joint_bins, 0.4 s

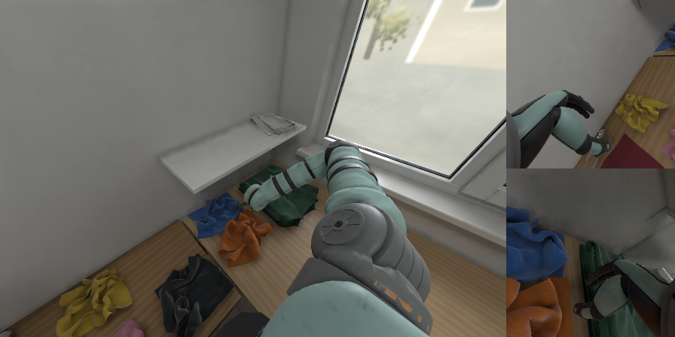R joints 45 79 -82 111 47 -77 138, 404 -421 935, 2 -2 -100, 71 -70 3, 35, tips 13 15 104, 18 63 105, 4 63 105. L joints 47 82 -36 127 91 -82 70, 430 269 1177, 0 0 -100, -98 20 0, 50, tips 13 -8 104, 18 -71 105, 4 -71 106. Torso joints 394. Base. Head -46 37. Camera 60 -62 1539, 55 -57 -61, -72 -70 1

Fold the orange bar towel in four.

128 103 129 93 123 138 119 111 128 128 128 128 128 128 128 128 128 128 128 128 128 128 128 128 158 128 128 128 128 128 128 128 128 128 128 128 128 128 128 128
